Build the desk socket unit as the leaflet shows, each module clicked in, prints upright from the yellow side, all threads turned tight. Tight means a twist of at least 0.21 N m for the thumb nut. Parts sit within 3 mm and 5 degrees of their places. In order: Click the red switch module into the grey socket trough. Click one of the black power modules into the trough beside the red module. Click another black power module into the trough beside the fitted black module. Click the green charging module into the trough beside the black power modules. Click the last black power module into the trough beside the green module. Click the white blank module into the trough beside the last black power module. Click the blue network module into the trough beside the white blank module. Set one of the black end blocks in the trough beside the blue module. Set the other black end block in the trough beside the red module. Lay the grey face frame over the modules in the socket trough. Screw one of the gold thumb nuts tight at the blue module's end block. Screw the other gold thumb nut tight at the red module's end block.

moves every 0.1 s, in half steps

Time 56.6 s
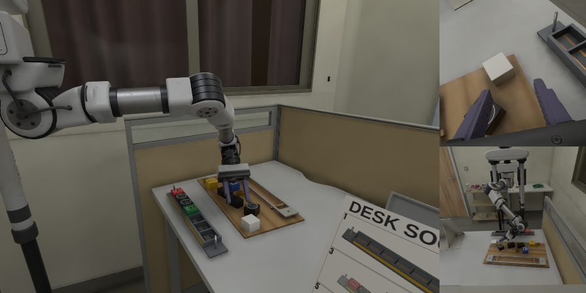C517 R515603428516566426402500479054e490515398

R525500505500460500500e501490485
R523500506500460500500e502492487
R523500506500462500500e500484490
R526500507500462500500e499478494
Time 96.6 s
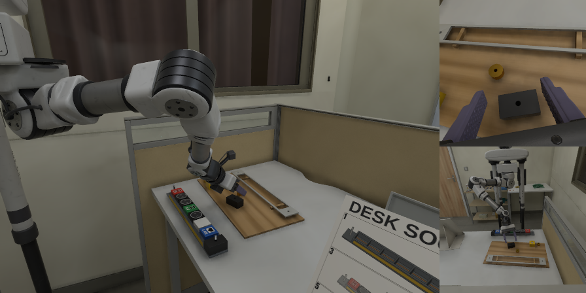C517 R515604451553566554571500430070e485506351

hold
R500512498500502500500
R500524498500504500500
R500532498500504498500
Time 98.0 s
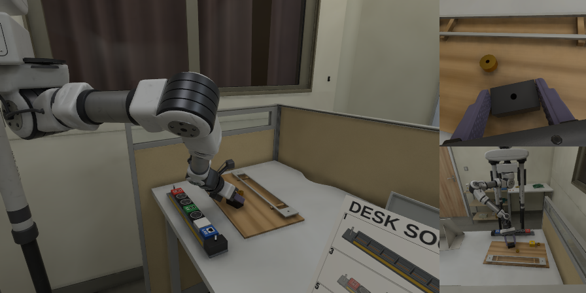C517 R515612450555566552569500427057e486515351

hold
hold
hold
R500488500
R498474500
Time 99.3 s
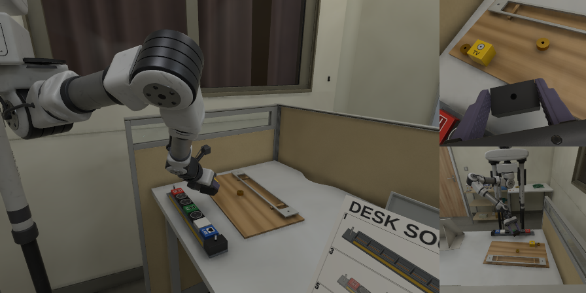C517 R488598449533565568590500457057e480501342

R421498511500462500500
R425500514500460500500
R430500519500460502500
R435500523500462502500
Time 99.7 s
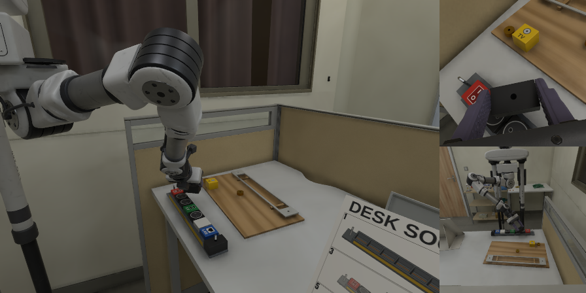C517 R473598453512565575599500484057e480500342

R440500526500462500500
R444500529500462500500
R451500534500462500500
R456498537500462500500
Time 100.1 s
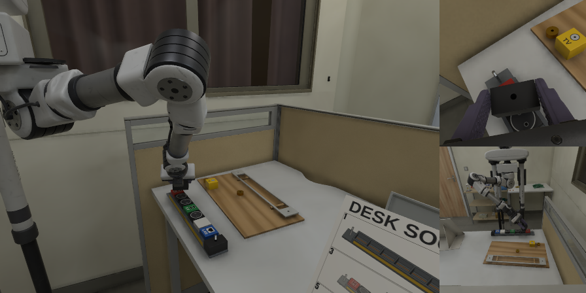C517 R461599459491566575599500512057e483499349

R461500540500460500500
R465500543500462500500
R472500546500464502500
R478500545500468502500
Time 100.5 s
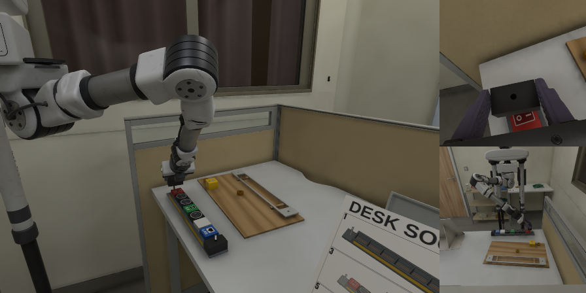C517 R454598469471566570592500538057e487500360

R486500533500476500500
R492500522502486500500
R496498511502494500500
hold
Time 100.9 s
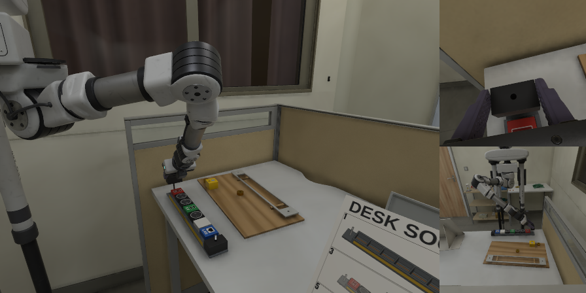C517 R453598473464565567588500547057e488502366

hold
hold
R500502500
R498506500
R496506501
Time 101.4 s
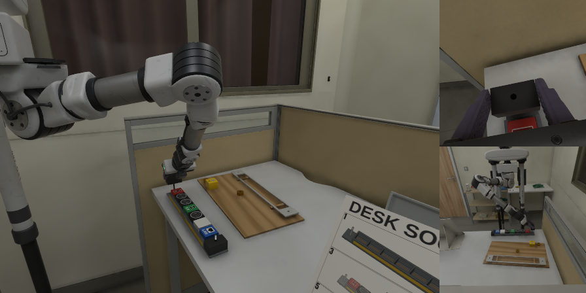C517 R452599473464565567588500547057e488502367

R498506500
R500508500
R502510500
R500512500
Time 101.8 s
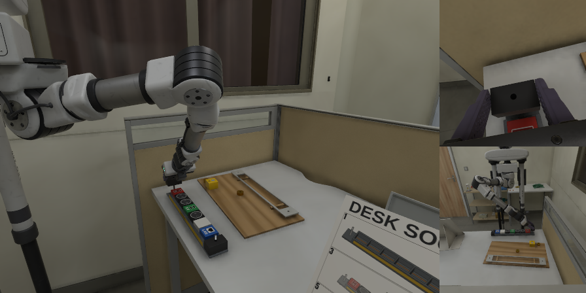C517 R452601473464565567588500547057e489504367

R500514500
R500510500
hold
R500500500
hold
R500502500
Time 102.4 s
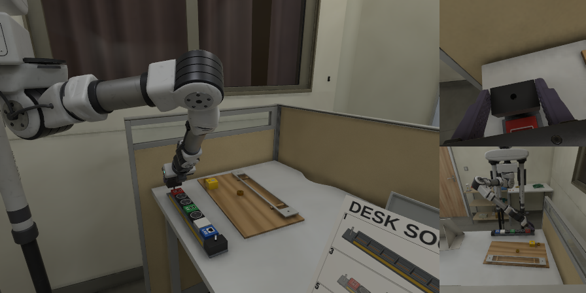C517 R452603473465565567588500547057e489505367

R500510500
R498520500
R498528500
R500530500
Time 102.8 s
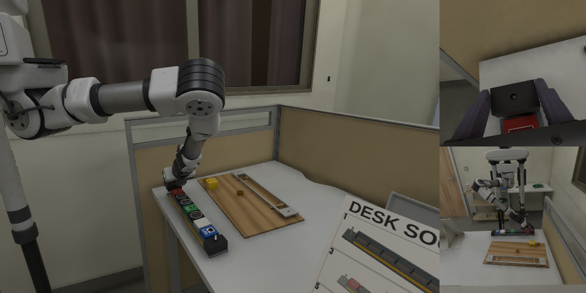C517 R452607473465565567588500547057e490509368

R500528500
R500524500
R500520500
R500516500
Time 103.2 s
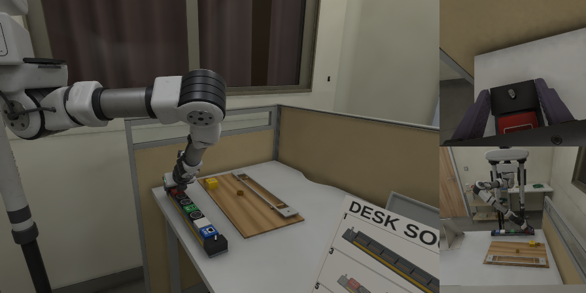C517 R452612473464565567588500547057e490514368

R500510500
hold
hold
R500506500498500500513
hold
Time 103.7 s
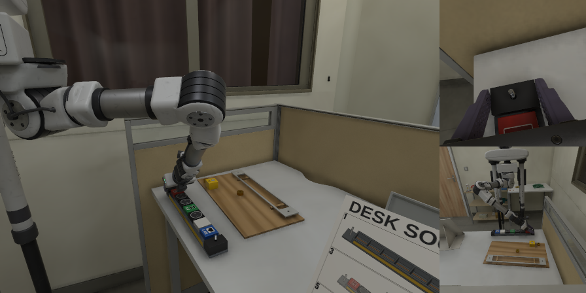C517 R452612473465565567588499547057e490514369

hold
hold
hold
hold
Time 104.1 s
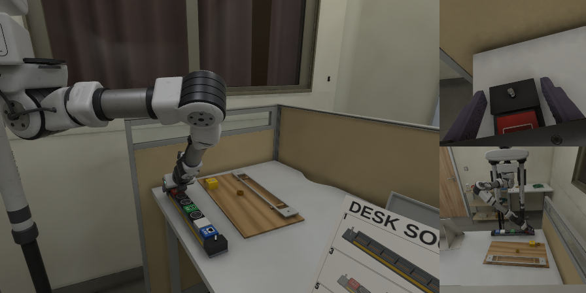C517 R452613473465565567588500547070e490514369

hold
hold
hold
R500488500
R502476500
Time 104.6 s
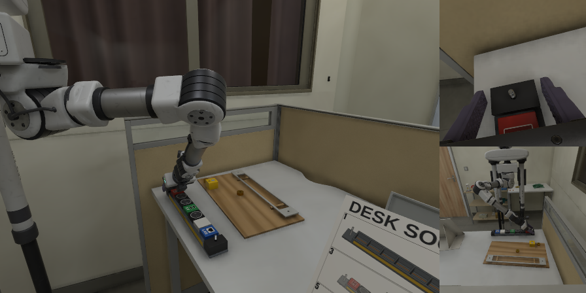C517 R452611473465565567588500547070e490513369

R513462506
R525456514
R547466524500502500500
R570484534
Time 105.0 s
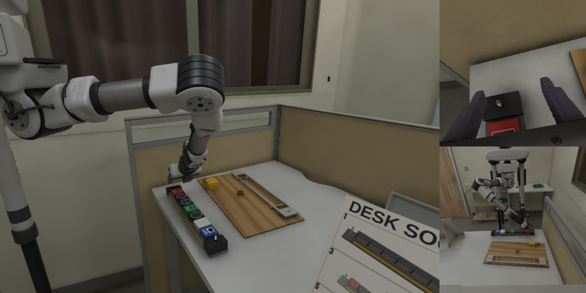C517 R459604477465566567589500546070e490507369

R586496543500502500500e504510522
R593500548500504500500e506516529
R594502547500504500500e506522531
R594502547e505522538
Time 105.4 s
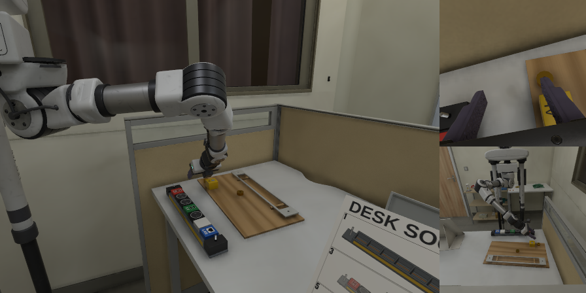C517 R479603486466565568590500545070e491510374

R594502547500504500500e504522542
R594502547e504530540
R594502547500504500500e502534544
R594502547500504498500e500532551
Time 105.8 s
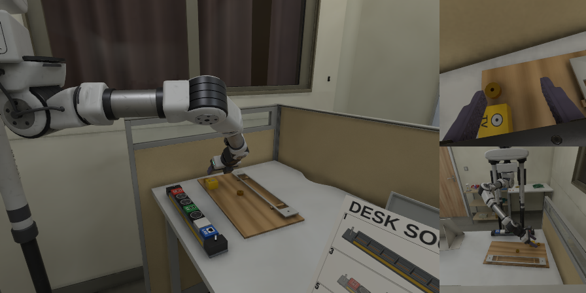C517 R499603496467565568590501543070e491516383

R594502547500504498500e497534560
R594500547500504500500
R590500546500504500500
R581504540
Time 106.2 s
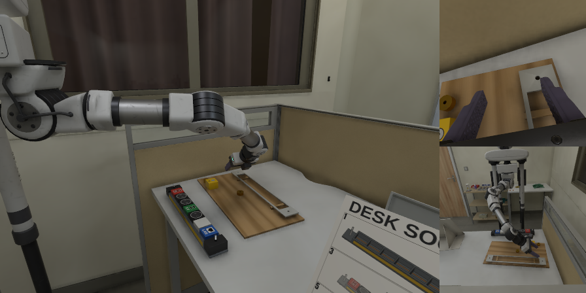C517 R518603506469565569591501541070e490525397

R559516530
R536528520500502498500
R518530509
R507524503
